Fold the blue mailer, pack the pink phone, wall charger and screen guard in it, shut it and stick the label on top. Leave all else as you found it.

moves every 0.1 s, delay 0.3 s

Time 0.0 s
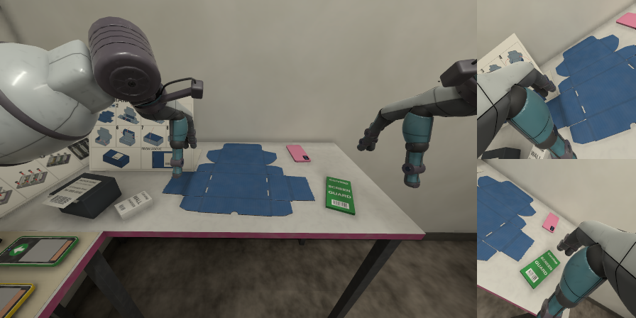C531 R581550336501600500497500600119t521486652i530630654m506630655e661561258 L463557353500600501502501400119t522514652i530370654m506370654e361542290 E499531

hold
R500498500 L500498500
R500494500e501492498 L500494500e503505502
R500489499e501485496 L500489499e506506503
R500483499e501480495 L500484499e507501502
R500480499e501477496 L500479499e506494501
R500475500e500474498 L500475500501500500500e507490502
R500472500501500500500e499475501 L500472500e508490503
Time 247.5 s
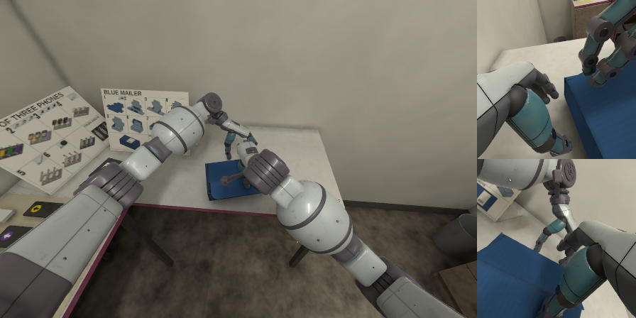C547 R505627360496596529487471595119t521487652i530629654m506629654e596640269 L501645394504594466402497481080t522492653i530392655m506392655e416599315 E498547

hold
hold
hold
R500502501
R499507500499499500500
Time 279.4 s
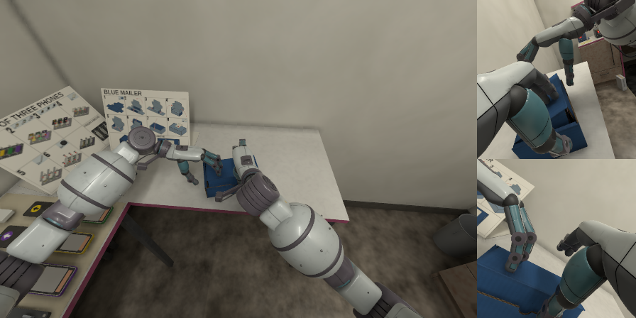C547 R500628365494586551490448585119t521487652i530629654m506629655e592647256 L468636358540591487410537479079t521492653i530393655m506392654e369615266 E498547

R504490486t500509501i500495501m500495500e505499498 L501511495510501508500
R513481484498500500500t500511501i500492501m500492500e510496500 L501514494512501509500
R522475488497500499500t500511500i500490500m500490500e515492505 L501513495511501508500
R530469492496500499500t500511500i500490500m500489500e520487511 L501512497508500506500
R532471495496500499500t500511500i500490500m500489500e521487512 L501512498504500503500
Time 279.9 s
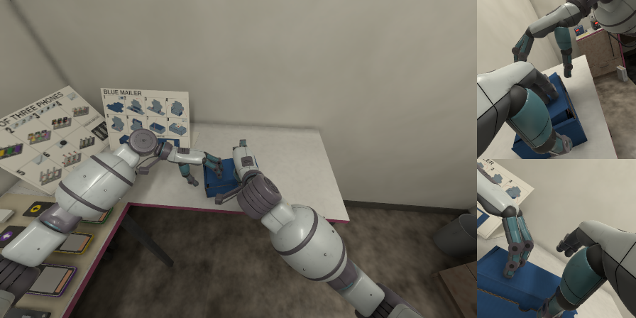C547 R502624360494586551490449585107t522496653i530623655m506624655e594647255 L468640357532595497407532483080t521492653i530392655m505391654e367615264 E498547

R521480497t500511500i500490500m500489500e514491509 L500507500
R508492499t500511500i500490500m500489500
Rt500511500i500490500m500489500
Rt500510500i500490500m500489500 Lm501501501
Rt500508500i500489500m500489500 Lm501502501
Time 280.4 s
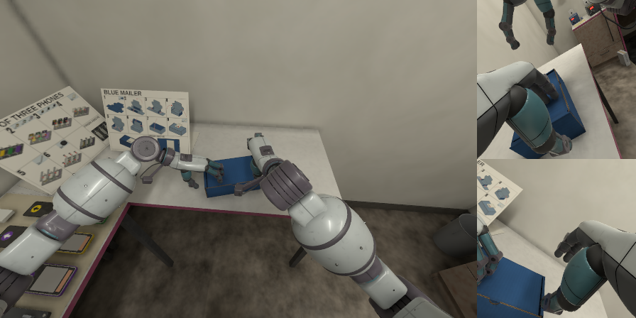C547 R513613357494588547489453587077t522511653i530609655m506609655e602642259 L468643356528596505405529485080t521492653i530392655m506391654e366615261 E498547

Rt500508500i500489500m500489500
R501501501t500508500i500489500m500489500
Rt500509500i500489500m500489500 Lm500502501
Rt500508500i500494500m500494500
Rt500503500i500495500m500496500 Lm500503501
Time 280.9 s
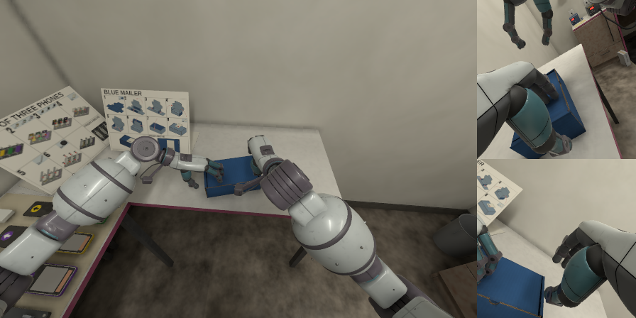C547 R513613358494588547489453588044t521526653i530590655m506590655e602642260 L468643356528596505405529485080t521492653i530392655m506391654e366615261 E498547

Rt500499500
Rt500505499i500494499m500497499
Rt500501500i500499500m500499500 L500504500
Rt500502500 L500506500
Rt500499500i500502500 L500507500499500502500
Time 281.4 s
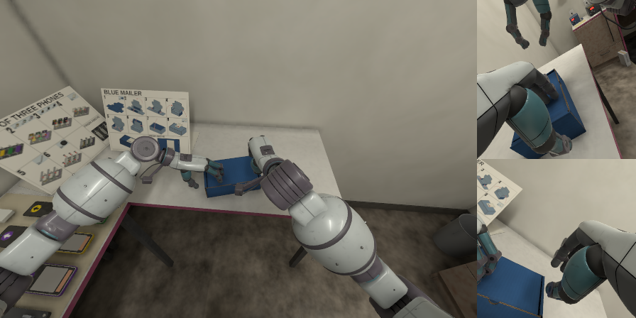C547 R514613358494588547489453588029t521532653i530581655m506582655e602642260 L468643356528596505405529485080t521492653i530392655m506391655e366615261 E498547

hold
hold
hold
L500508500
L500510500m500504501
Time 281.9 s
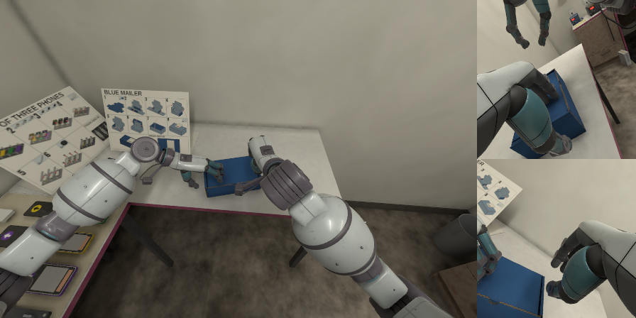C547 R514613358494588547489453588028t521534653i530582655m506582655e602642260 L468643356529596506405529486080t521492653i530392655m506391654e366615261 E498547

hold
hold
hold
R503502508498493498500t500501500i500498500m500498500 L500496501
R506504514496485496500t500505500i500495500m500494500 L498484500t500497500m500504501
R509505518496480496500 L490477498499497501500t500494501i500504500m500505500
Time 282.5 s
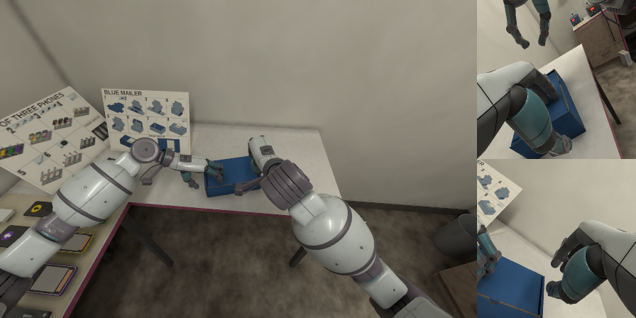C547 R514613358494588547489453588028t521534653i530582655m506582655e602642260 L468643357529595507406530486080t521492653i530392655m506391654e366616261 E498547

R509505516496480496500t500504500i500495500m500494500 L478477494501493499500t500491500i500507499m500506499
R508505514496480496500t500504500i500495500m500494500 L463485489502489496500t500489500i500510499m500508499
R507503514496480496500i500495500m500494500 L452490486503486495500t500490500i500511500m500510500e465480451
R507505515496480496500t500504500i500495500 L448496485503485494500t500491500i500511500m500511500e464476443
R508506516496480496500t500504500 L449496486504485494500t500499500i500502500m500501500
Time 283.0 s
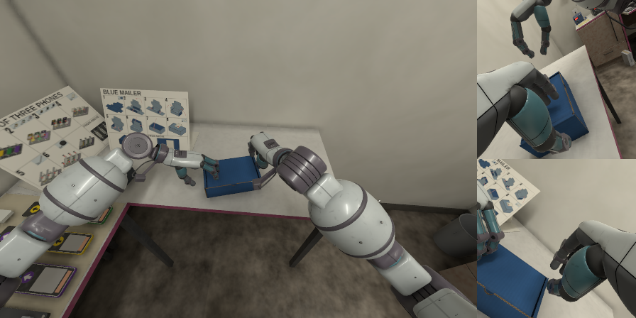C547 R516615363489591539463460584017t522538653i530576655m506575655e618629265 L461635354529595509407530480067t521485653i530397654m506398655e358610253 E498547

R508506516496481496500t500504500 L452496487504485494500t500490498i500507499m500503499
R508505515496482496500t500502499i500498499m500499499 L454496487503486495500t500501500i500502500m500502500e471464451
R506504513496483497500t499500500i500499500m500500499 L458497488503487495500i500500501m500501500e475462458
R505504511496485497500t499500500 L461497490503488496500t500493500i500504500m500503500
R505504511497487497500t500507498i500496498m500498499 L465498491503489496500t500499500i500501500m500501500
